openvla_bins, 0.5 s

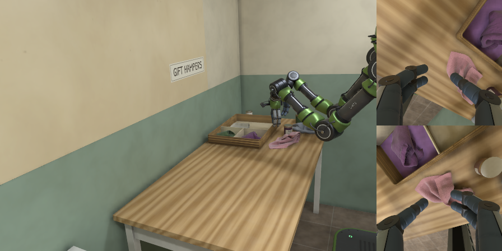R 589 -76 1901, -6 98 20, 82 -7 58, 39, tips 0 -28 145, 12 28 147, -12 28 146. L 504 -17 1740, 8 95 29, 1 -30 95, 39, tips 0 28 145, 12 -28 147, -12 -27 146. Base. Camera 1500, -8 -95 -29

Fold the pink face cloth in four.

128 128 129 128 128 128 79 128 128 128 128 128 128 128 128 128 128 128 129 128 128 128 78 128 128 128 128 128 128 128 128 128 118 140 128
